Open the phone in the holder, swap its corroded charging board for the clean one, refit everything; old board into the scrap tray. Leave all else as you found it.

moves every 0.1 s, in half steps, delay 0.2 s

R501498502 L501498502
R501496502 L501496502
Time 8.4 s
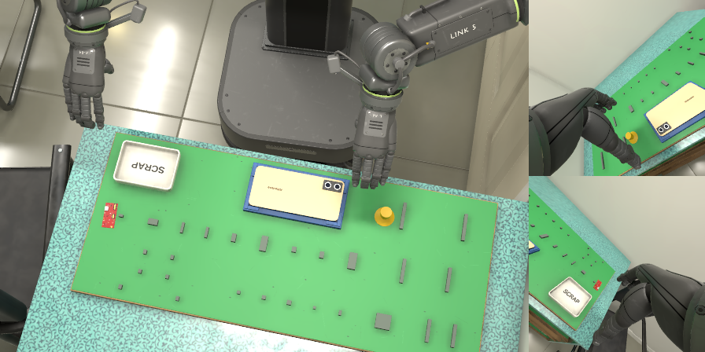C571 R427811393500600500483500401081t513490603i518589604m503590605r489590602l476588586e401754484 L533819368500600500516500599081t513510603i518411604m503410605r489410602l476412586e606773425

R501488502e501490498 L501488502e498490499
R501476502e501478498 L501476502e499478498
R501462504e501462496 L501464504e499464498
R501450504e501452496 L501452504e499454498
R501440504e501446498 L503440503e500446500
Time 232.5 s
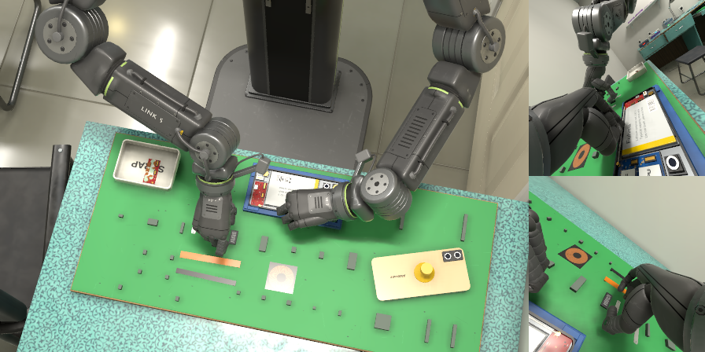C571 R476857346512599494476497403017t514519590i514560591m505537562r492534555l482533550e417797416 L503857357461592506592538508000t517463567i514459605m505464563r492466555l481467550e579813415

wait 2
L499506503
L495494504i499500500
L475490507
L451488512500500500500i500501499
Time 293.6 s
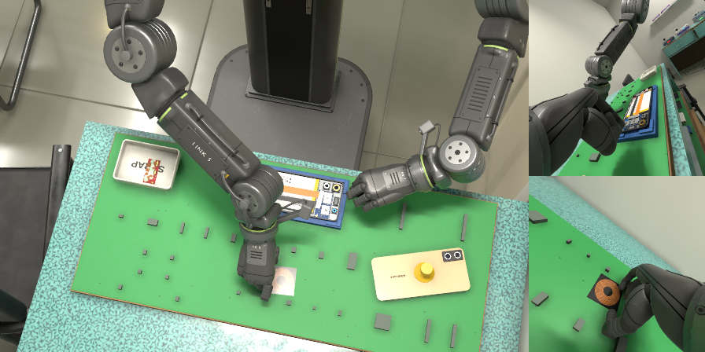C571 R495863328515599498480501402029t513511591i513568592m505537562r492534555l482533550e445795406 L531850362449586495583550525000t517463567i514460604m505464563r492466555l481467550e597807435

R497494497502494499500
R499496496502494499500i499502500
R500496496500494500500i499499501
R501496497i500497501
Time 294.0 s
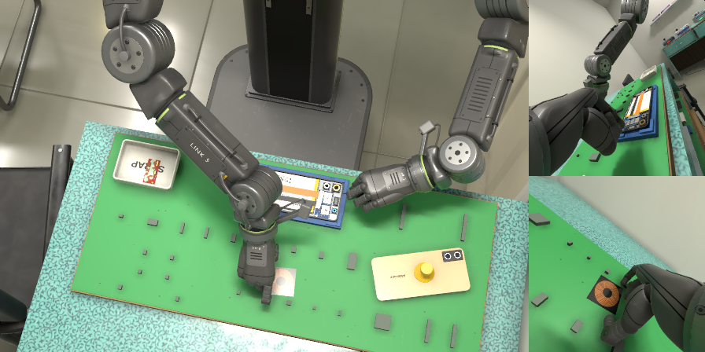C571 R495862327515599498484501401038t512507593i512578593m505537562r492534555l482533550e444794405 L531850361449586495583550525000t517463567i514460604m505464563r492466555l481467550e597807435

Ri500495500
Ri501494500
Ri501496499
hold
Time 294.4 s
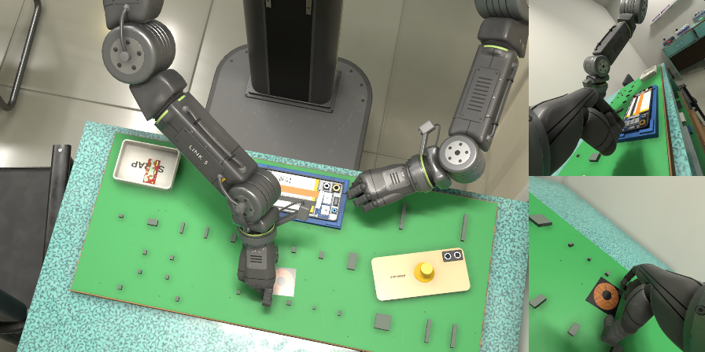C571 R495862326515599499486501401036t512507593i512575594m505537562r492534555l482533550e445794405 L531850361449586495583550525000t517463567i514460604m505464563r492466555l481467550e597807435

hold
R499502503499498498500i500499500
R498504501
R498506501
R500506500500498500500
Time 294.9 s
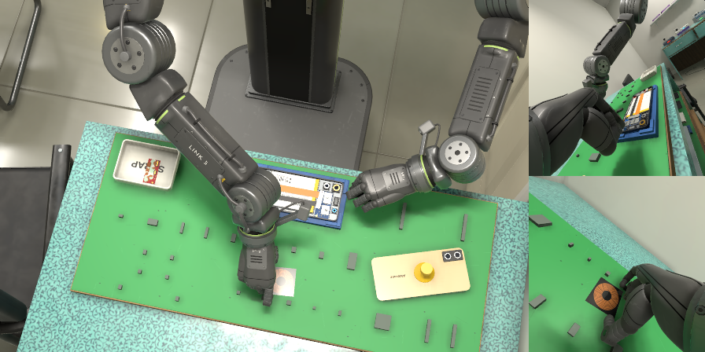C571 R495862326516599499486501401034t512507593i513571593m505537562r492534555l482533550e445794405 L531850361449586495583550525000t517463567i514460604m505464563r492466555l481467550e597807435

hold
R499504503500498500500t501500500
hold
hold
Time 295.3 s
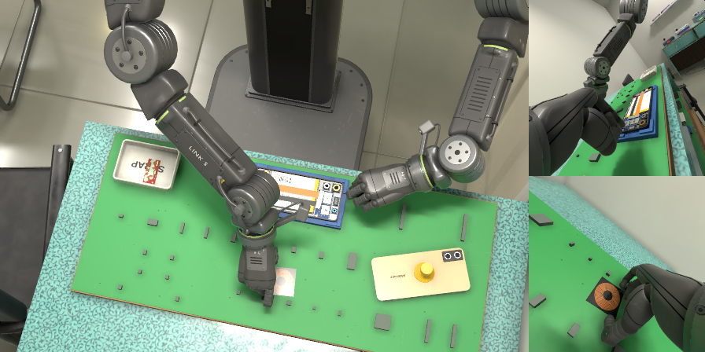C571 R495863326516599499487501401034t512507592i513571593m505537562r492534555l482533550e446794405 L531850362449586495583550525000t517463567i514460604m505464563r492466555l481467550e597807435

Rt501503499i500497499
Rt501506498i500495498
hold
Ri500496499
Ri500498500
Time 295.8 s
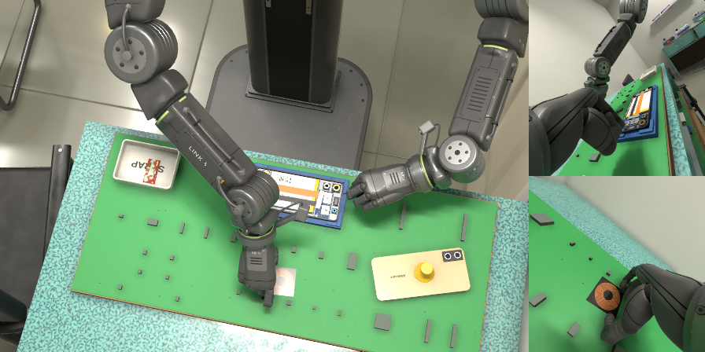C571 R495863326516599499488501401029t513511591i513568591m505537562r492534555l482533550e446794405 L531850361449586495583550525000t517463567i514460604m505464563r492466555l481467550e597807435

Rt500504499i501495499m500500499r500500499l500500499
Rt500507499i501492498m500500497r500500497l501500498
hold
Rm500500497l501500498
Rm500500497r500500498l500500498
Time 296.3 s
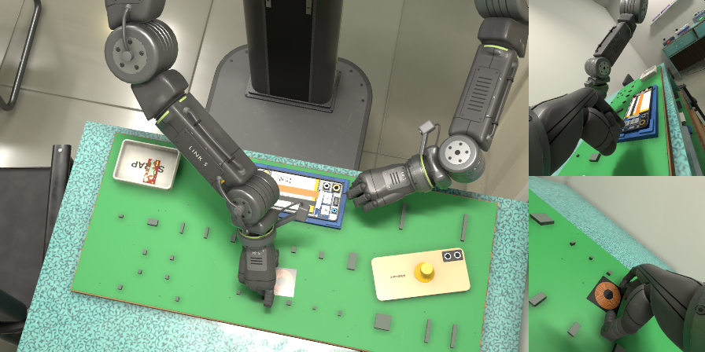C571 R495863326516599499488501401028t514512591i513568591m505537560r492534553l483533549e445794405 L531850362449586495583550525000t517463567i514460604m505464563r492466555l481467550e597807435

hold
hold
R499490503t499506499m500500497r500500498l500500498 L471500498500512496500
R499478503e486490492 L445502495501526491500
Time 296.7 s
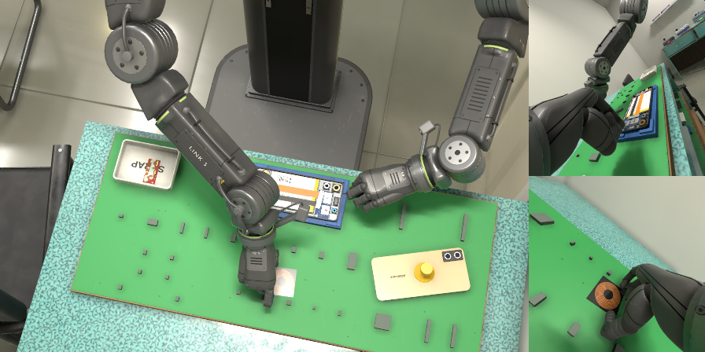C571 R495863326516599499488501401028t514512591i513568591m505537557r492534551l482533547e445794405 L531850362449586495583550525000t517463567i514460604m505464563r492466555l481467550e597807435

R498456505 L429502492502532489500
R499442515m500500498r500501498l500501498 L435500492502530489500
R505446547499502498500 L458498496502520493500
R512460583499504498500 L479498501
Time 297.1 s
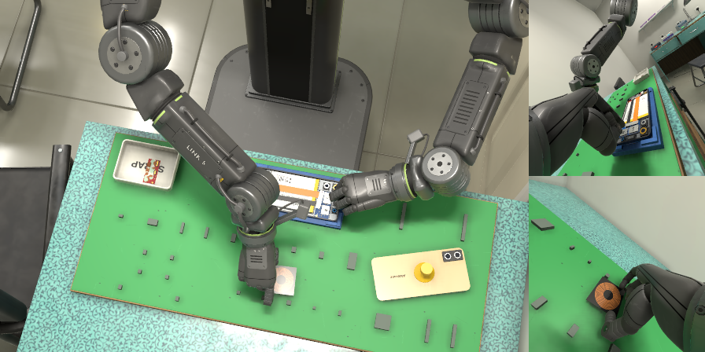C571 R495858326516599499488501401028t513512591i513568591m505537554r492534549l482533545e441793404 L522851360454589504588545513000t517463567i514460604m505464563r492466555l481467550e593808425

R516478611502508499500e448526532 L493498505499504498500
R518490623502508499500m500501499r500501499l500501499e456530536
R517496626502508499500e465532539
R516500622500508500500e474534540
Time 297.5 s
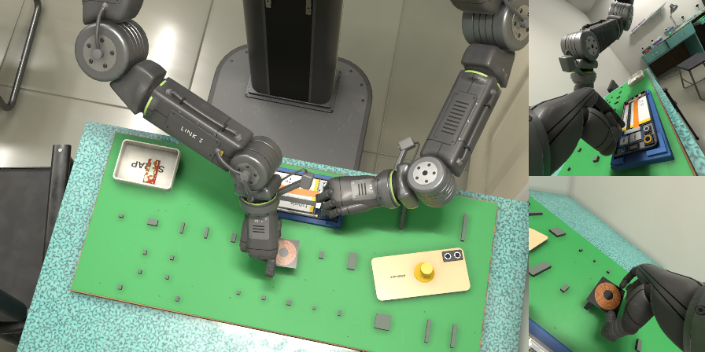C571 R498853342516599498484501401028t513512591i513568591m505537553r492535548l482534543e432796409 L519851360456589506589544508000t517463567i514460604m505464563r492466555l481467550e591808422

R514502612502508499500e482532537
R513506598502506499500r499501499e491528533
R509520569e499524526
R507530542500502500500e505518519
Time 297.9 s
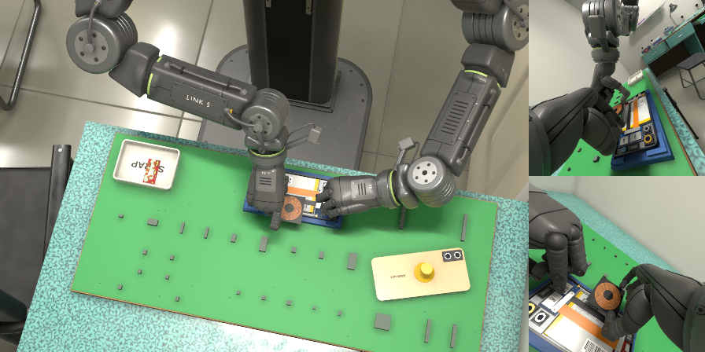C571 R500853360517599497480501402029t513512591i513568591m505538552r492535547l482535543e428802415 L519851360456589506590544509000t517463567i514460604m505464563r492466555l481467550e591808422

R503526520
R501514508
hold
hold
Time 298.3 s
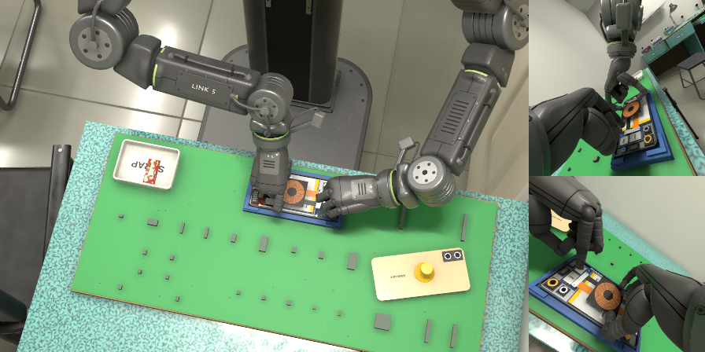C571 R501857366517599497479501402029t513512591i513568591m505538552r491536547l482535543e428804418 L519851360456589506590544509000t517463567i514460604m505464563r492466555l481467550e591808422

hold
R500502504502500499500
R498504505501500497500
R498506505
R497506503
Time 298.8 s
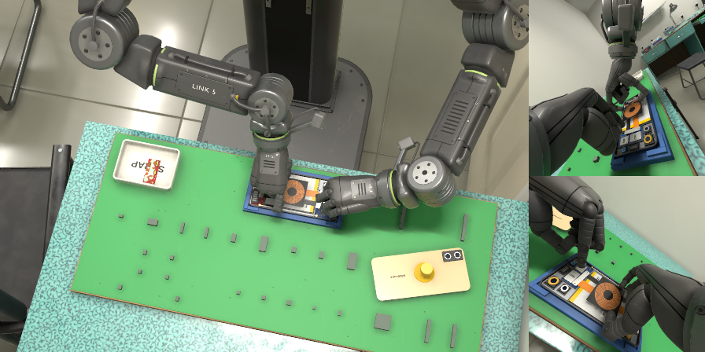C571 R501857366517599498479502402029t513512591i513568591m505538552r491536547l482535543e428804418 L519851360456589506590544509000t517463567i514460604m505464563r492466555l481467550e591808422

R499504503501500497500
Rt501506499
Rt501504499i500498500
Rt500497501i499502502m500499510r500498509l501498507
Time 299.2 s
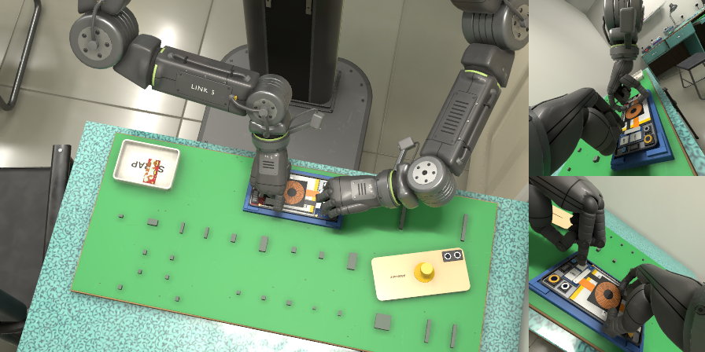C571 R501858366518598498479502402019t513518590i514561589m505538552r491536547l482535543e428805419 L519851360456589506590544509000t517463567i514460604m505464563r492466555l481467550e591808422

Rt500495501m500499507r500498506l501498505
Rt500496501
R499496503t500499500m500500503r500500502l500500501
R499488503m500500503l500500501
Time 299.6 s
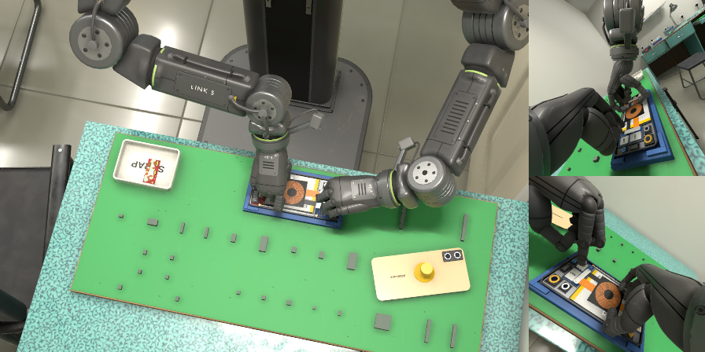C571 R501858366518598499479503402021t513516591i514562591m505537559r491534553l482533548e428805419 L519851360456589506590544509000t517463567i514460604m505464563r492466555l481467550e591808422

R491478504499500498500
R469468509497500493500r500500502l500500501
R442462517495500487500l500500501 L493500505
R412458527493502481500e394482542 L472502511
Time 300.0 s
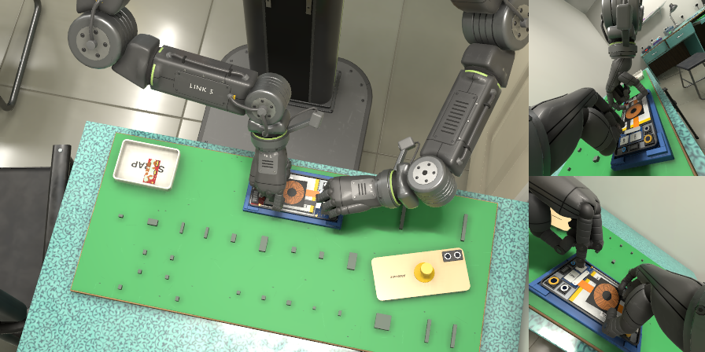C571 R501856366519598498479503402021t513516590i514562591m505537562r491534554l482533549e427804418 L519851360456589506589544509000t517463567i514460604m505464563r492466555l481467550e591808422

R390458532492502479500e376472557 L451506516
R381460536491502482500e373462567 L432508523
R383464535494500485500e385456569 L432512523
R399470531e405456561 L443522519
